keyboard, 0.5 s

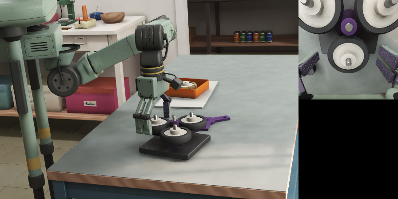R -17 487 1289, 0 100 0, -50 0 -87, 120. Base. Camera 543, -2 30 95, 100 7 0

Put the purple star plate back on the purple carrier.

> d1 r38 w2
